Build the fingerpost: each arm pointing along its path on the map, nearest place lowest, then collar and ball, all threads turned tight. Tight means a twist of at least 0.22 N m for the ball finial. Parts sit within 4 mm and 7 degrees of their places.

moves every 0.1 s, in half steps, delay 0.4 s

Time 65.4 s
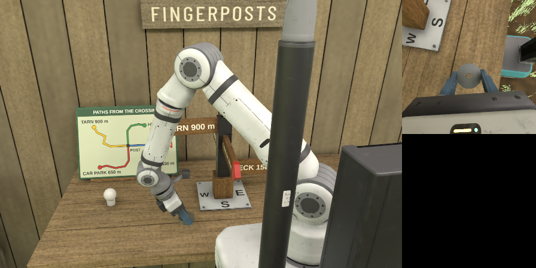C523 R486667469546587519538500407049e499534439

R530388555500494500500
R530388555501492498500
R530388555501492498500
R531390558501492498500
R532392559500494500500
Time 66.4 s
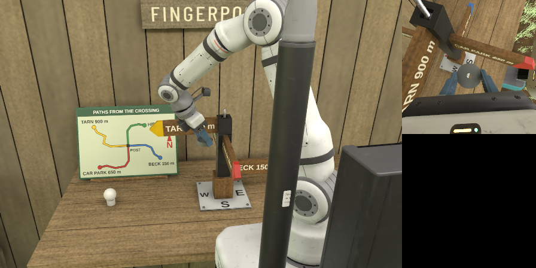C523 R501609498543587524550500413049e537510432

R544474570501492498500
R540500562501494498500
R526516543
R514520522502498501500
R505514506
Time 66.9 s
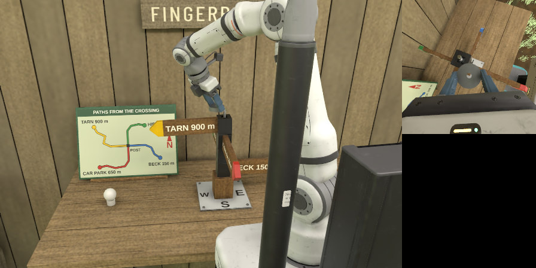C523 R512586516542587527555499417049e545508432

hold
hold
hold
hold
R502500501
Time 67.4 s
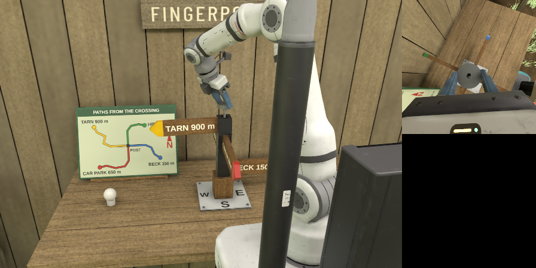C523 R518589525541587529558500419049e546509436

R502504501
R502506501
R502506501
R502506501
R500508500
R500510500
R500510500
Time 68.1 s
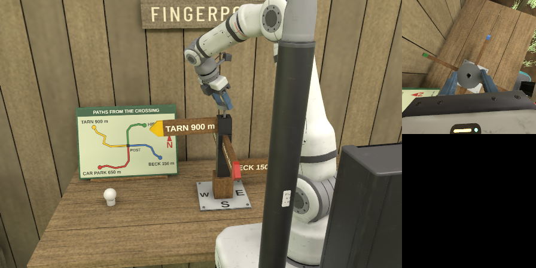C523 R518590525541587529558500419049e545509436

R500510500
R500510500
R500512500
R500512500
R501512498
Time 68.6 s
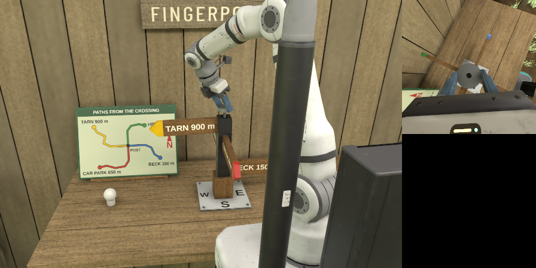C523 R518592526541587529558500419049e545510437

R501510498
R501510498
R500512500
R500510500
R500508500
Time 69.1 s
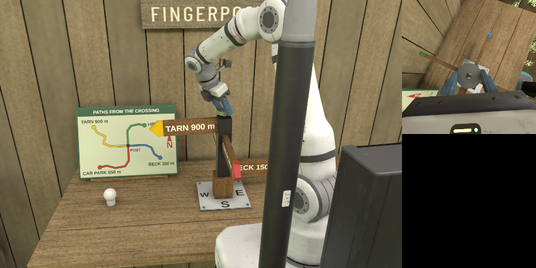C523 R518595526541587529558500419049e544510438

R498506499
R498506499
hold
R500506500
R500500500
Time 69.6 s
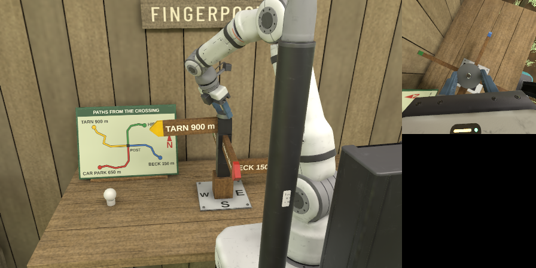C523 R518598526541587529558500419049e544510439

hold
hold
R500500500500500500500
hold
hold
R500500500499500502531
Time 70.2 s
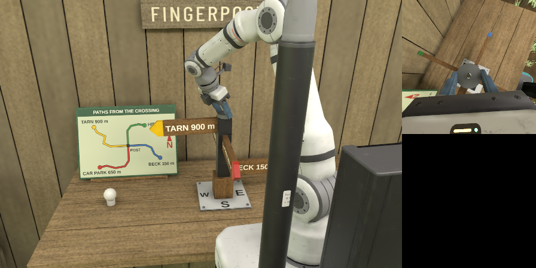C523 R518598526541586529558500419049e544510439

R500498500
hold
R498494499
R491484492500498500500
R478474482
R453470465498492503500
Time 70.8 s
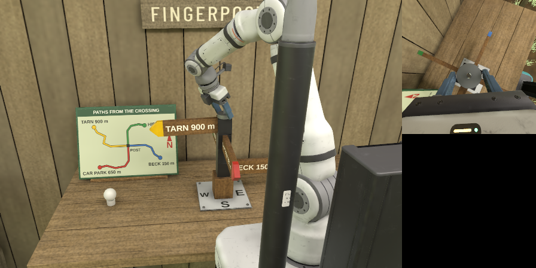C523 R518598526541587529558500419063e544510439

R432472448494488505494
R410482433493484507500
R399498428493482510500
R393516430492480512500
R389528435490480510500
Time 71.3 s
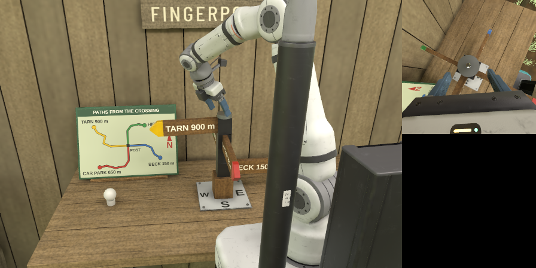C523 R514593522539587529560500420080e544509436

R387542446489480509500
R386554457489482509500
R388564471489484509500
R389570484489484509500
R391576495490486508500
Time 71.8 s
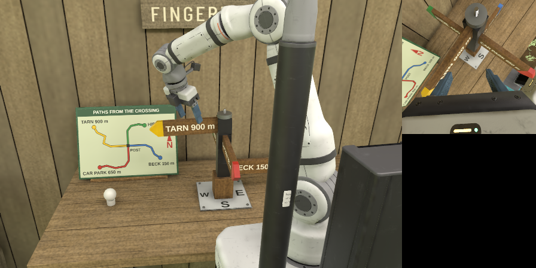C523 R485595503526592529574500432074e539509431

R393578504492486509500
R394580512492488509500
R397582516490488508500
R399586523487488508500
R402590525487490508500
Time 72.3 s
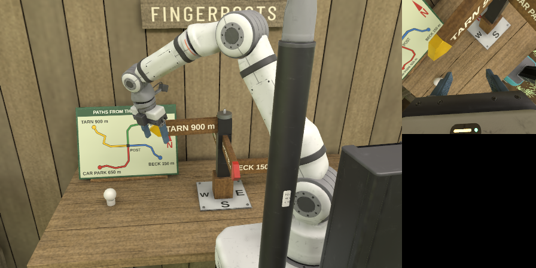C523 R457612497517596523582499443074e521518437

R409592527489490509500
R410594528488490511500
R415596528485492511500
R419596529484494509500
R433588527485494507500
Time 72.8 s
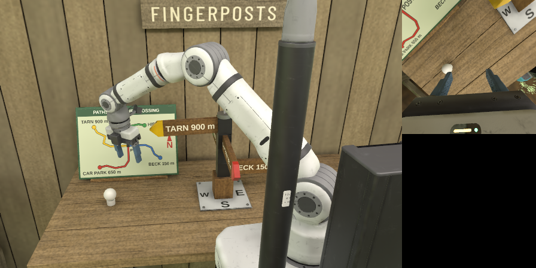C523 R431633501509599514588499452074e501537448

R449578521490496508500
R471558514494498505500
R487540508498498503500
R495520504
hold
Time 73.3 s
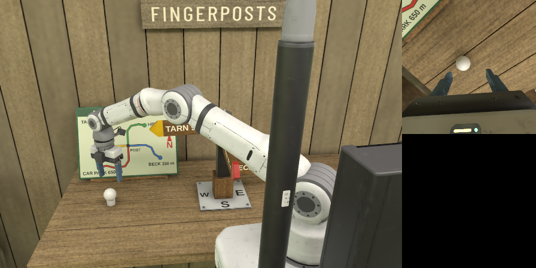C523 R410656507502600502591499458074e486566459

hold
hold
R502518501
R501538503500500500487
R501556503
R499560502
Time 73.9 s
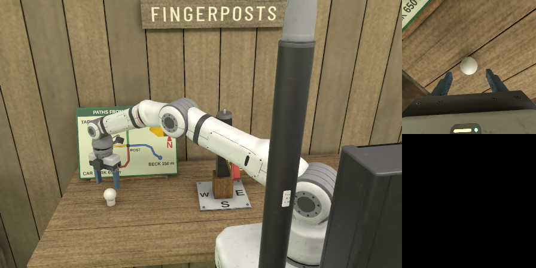C523 R408663508500600500591500459074e483577461

R501552498
R501536498
R500516500
hold
R500500500
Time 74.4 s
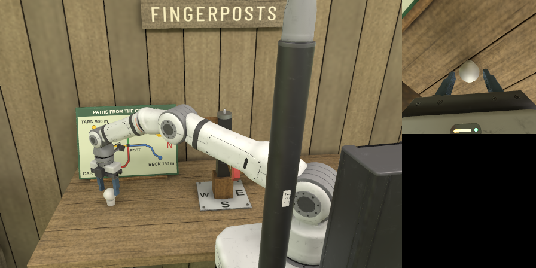C523 R408673509500600500591500459061e482583462

R501500498500500500460
R500500500500500500460
R500498500500500500460
hold
hold
hold
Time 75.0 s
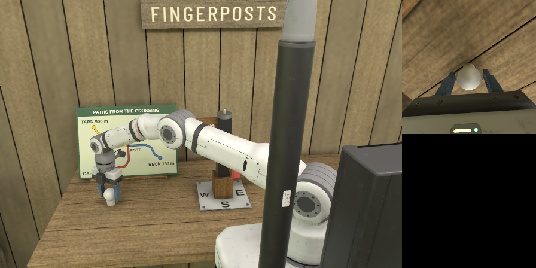C523 R408678509500600500591500459061e481586462

R500500500500500500460
R500500500500500500490
R500500500500500500490
R500500500500500500490
hold
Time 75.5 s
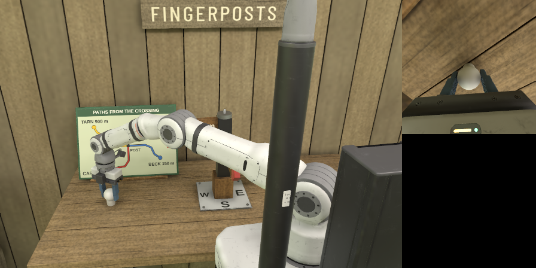C523 R408678509500600500591500459048e481586462

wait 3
R504484498
R511462495500496500500
R526432491500490500500
R541410487500486500500
R553394483500482500500
R561386482500480500500
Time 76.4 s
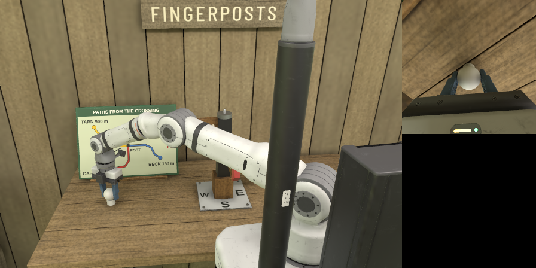C523 R408676509500600500591500459046e482585462

R567386481498480499500
R569386482498480499500
R574390481498482499500
R579394481500484500500
R585400483500486500500
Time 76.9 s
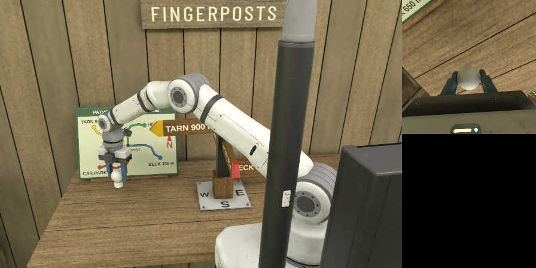C523 R418655505499600500596501471046e490558459

R591404488499486497500
R598408492499486497500
R602412497498488499500
R604416504498490499500
R604420511498490499500
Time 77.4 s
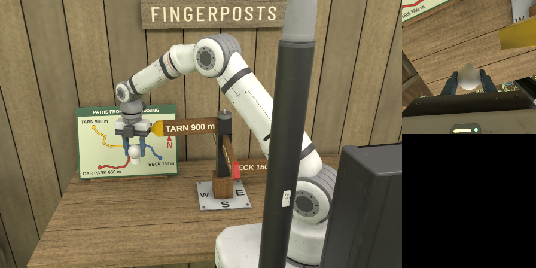C523 R440625500499600500599501488046e508532451

R606424520501490498500
R608426526501492498500
R608430534500492500500
R608436541498492499500
R607446552498490499500
